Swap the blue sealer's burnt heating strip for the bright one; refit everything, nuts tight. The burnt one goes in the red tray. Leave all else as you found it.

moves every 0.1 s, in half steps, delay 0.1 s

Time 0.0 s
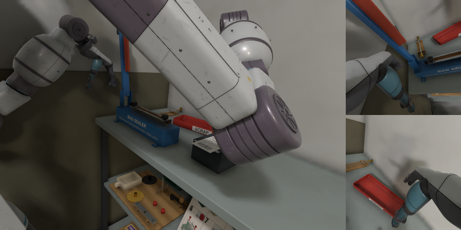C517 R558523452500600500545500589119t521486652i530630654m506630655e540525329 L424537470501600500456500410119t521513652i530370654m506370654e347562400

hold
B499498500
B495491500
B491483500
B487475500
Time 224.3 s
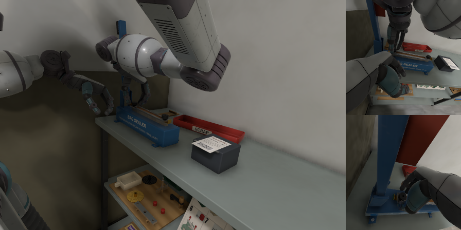C517 R463553471499600500594500535035t521530653i534585654m509585655e527501387 L438554433553570452441489420030t521467653i530417655m506417655e322536352

R503498498500388500500e603466445
R502500496501394502500
R502500496501428502500
R501496502501468502500
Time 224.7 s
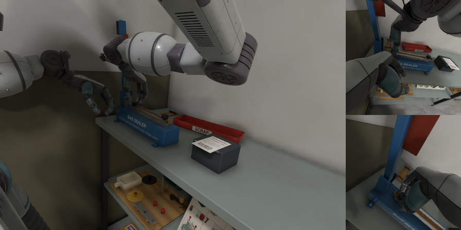C517 R463553471501600500548500588035t522530654i534585654m509585655e544494378 L439554433553570452441489420030t521467653i530417655m506417655e322536352

hold
R498500501t500503500m500498500
R502498499501500502500t500507500i500497501m500495500
Rt500510500i500493501m500492500
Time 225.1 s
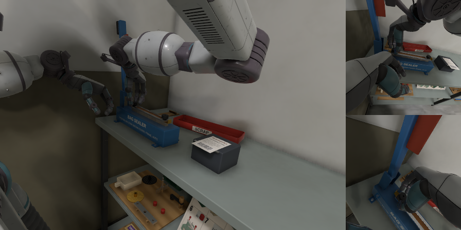C517 R463552471500600500542500591031t522533654i534585654m509583655e545494378 L438554433553570452441489420030t521467653i530417655m506417655e322536352

Rt500511500i500490501m500490500
Rt500501500i499492500m500495500
Rt499499499i499493500m500499500
Rt501518495i498492497m500493497
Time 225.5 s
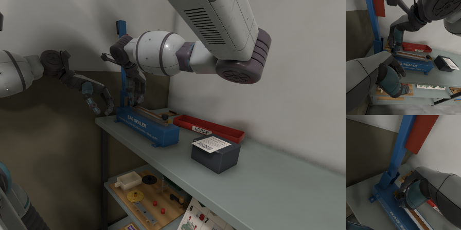C517 R463552471500600500542500591021t522536655i534577656m509577655e545494377 L438554433553570452441489420030t521467653i530417655m506417655e322536352

R500502500t503535487i498485494m499486493
Rt504541484i497483493m499484492
hold
R501500502500502500500
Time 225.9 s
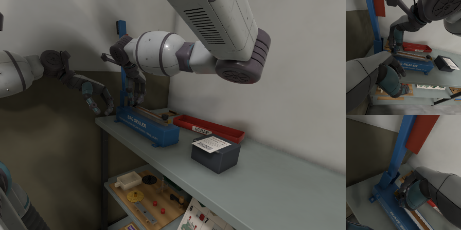C517 R463553471500600500542500591017t521539654i533576655m508575654e545494377 L438554433553570452441489420030t521467653i530417655m506417655e322536352

R501500502500526500500t505539484i497482493m499484492
R501500502500556500500t506543481i497480492m499482491e451530525
R501500502500574500500t507546479i497479491m499480490
R501500502499578498500
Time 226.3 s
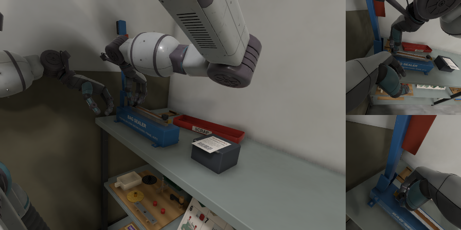C517 R463553471499600500567500574015t518540653i534574654m508575654e537500381 L438554433553570452441489420030t521467653i530417655m506417655e322536352

R501498502499578498500t510544480e420538533
R503498500499574498500t513543480e433508541
R504498499500550497500e461484535
Rt519542481i496484494m500478490
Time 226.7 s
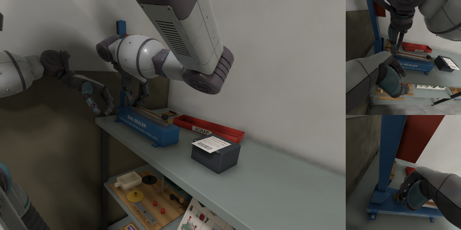C517 R462553471500600501594500535011t510542652i535571653m508577654e525503387 L438554433553570452441489420030t521467653i530417655m506417655e322536352

R505496496499506498500
Rt522543480m499478489
Rt521541482i495485494
Rt512524493i497492497m498487495
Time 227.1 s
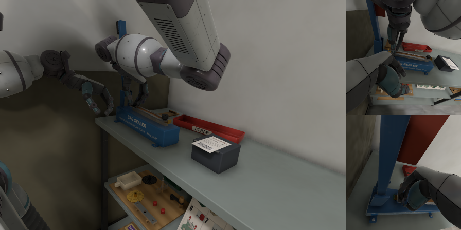C517 R463553471500600500594500534012t512542652i536571654m510577654e524502388 L438554433553570452441489420030t521467653i530417655m506417655e322536352

Rt501502500i500499500m500499500
R503498498t500499500i500501500m501500500
Rm501501500
Ri499501500
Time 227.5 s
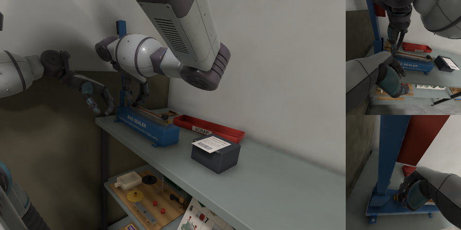C517 R463553471500600500594500533017t511538653i536574654m511578655e524502388 L438554433553570452441489420030t521467653i530417655m506417655e322536352

Rt501501500i500501500m500501500
Rt501498499i500504499m500504499
Rt506493500i500509500m499507500
Rt509490500i499513500m499508500
Rt508493501i498509501m499505500
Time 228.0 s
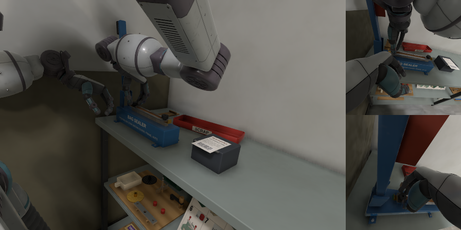C517 R463552471500600500594500533027t514534652i536580654m510583654e524502388 L438554433553570452441489420030t521467653i530417655m506417655e322536352

Rt505498501i498503501m499501500
hold
hold
hold
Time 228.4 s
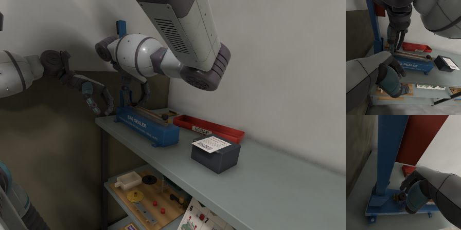C517 R463553471500600500594500533035t521530653i534586655m509586655e524502388 L438554433553570452441489420030t521467653i530417655m506417655e322536352

hold
R500492500e505490506
R502482499e510478510
R505468494500498500500e522462509
R514458485500494500500m500501500e534454502
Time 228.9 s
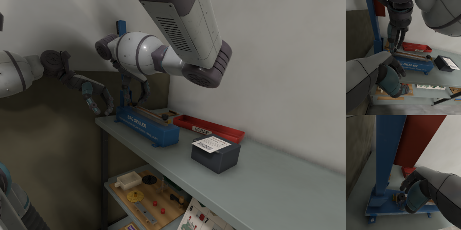C517 R464548470500600500594500534035t521530653i534586655m509586655e526499389 L438554433553570452441490420030t521467653i530417655m506417655e322536352

R528452464500484500500t500496500i500504500m500504500e558456484
R542454443498476501500t500493500i500508500m500508500e581466461
R556454425498470501500t500490500i500510500m500510500e604444449
R565454416500466500500t501489500i500511500m500511500e619398445
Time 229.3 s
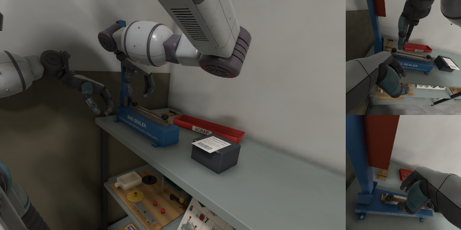C517 R472539458500600501587500550052t521522653i534594655m509595655e542489383 L438554433553570452441489420030t521467653i530417655m506417655e322536352

R567454412500464500500t501488500i500511500m500511500e620380437
R565456411498464501500t500488500i500511500m500511500e609404418
R565458411496464501500t500491500i500509500m500508500e601436401
R567456412496464501500m500505500e594446389
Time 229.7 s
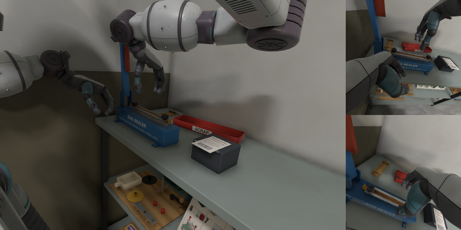C517 R485530441501600501571499570077t521509654i534607655m509607655e564470368 L438554433553570452441489420030t521467653i530417655m506417655e322536352

R563458415498464501500e586450382
R558460421498468501500e575452381
R545470441498476501500
R529478463498484501500
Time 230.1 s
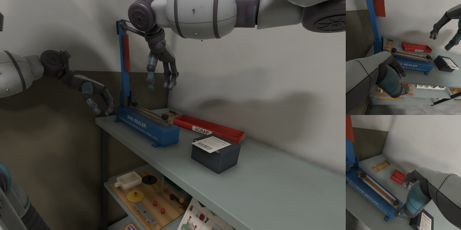C517 R496523426500600501556499583079t521508654i534608655m509608655e579461346 L439554433553570452441490420030t521467653i530417655m506417655e322536352

R512492483498492501500
R504498495
hold
hold
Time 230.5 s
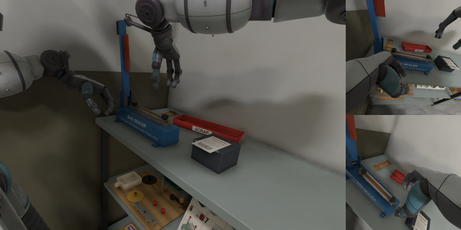C517 R497522425500600500554500584079t521508654i534608655m509608655e581460341 L438554433553570452441489420030t521467653i530417655m506417655e322536352

hold
hold
hold
hold
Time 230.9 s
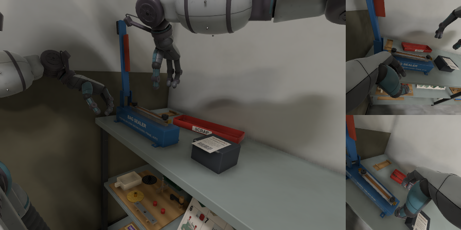C517 R497522425500600500554500584079t521508654i534608655m509608655e581460341 L438554433553570452441489420030t521467653i530417655m506417655e322536352

hold
hold
hold
hold
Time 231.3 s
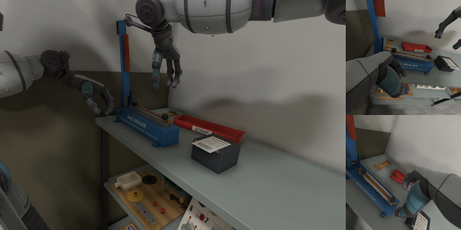C517 R497522425500600500554500584079t521508654i534608655m509608655e581460341 L438554433553570452441489420030t521467653i530417655m506417655e322536352

hold
hold
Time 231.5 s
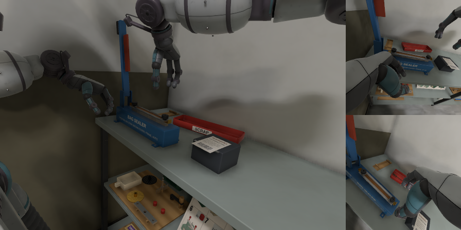C517 R497522425500600500554500584079t521508654i534608655m509608655e581460341 L438554433553570452441489420030t521467653i530417655m506417655e322536352

hold
hold
hold
hold
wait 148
done
